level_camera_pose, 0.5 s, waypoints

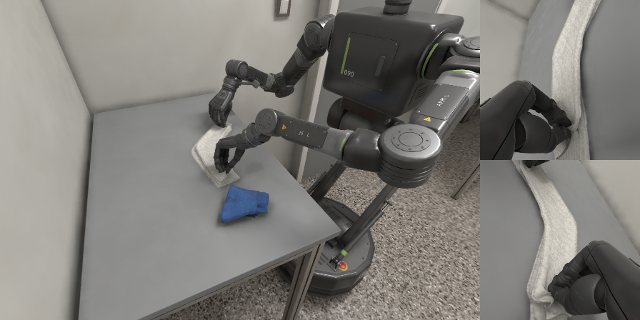R -73 499 870, -8 100 1, -55 -4 -84, 0, tips 13 43 124, 21 47 125, 3 49 126, -13 47 122, -28 49 109. L -45 496 587, -29 92 -25, 78 7 -63, 0, tips 16 -42 125, 22 -55 126, 8 -52 125, -12 -47 122, -28 -49 110. Base. Camera 707, 0 62 78, 100 0 0
R482625468492600501445496416000t500500500i500500500m500500500r500500500l500500500 L489624397471592475578507437000t500500500i500500500m500500500r500500500l500500500 B500500500

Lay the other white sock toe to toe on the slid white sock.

R483626469492600501446496416047t504470499i499533499m502525498r500524500l500525501 L491625395471593475578507437032t500519499i499486499m496482499r500479499l500480500
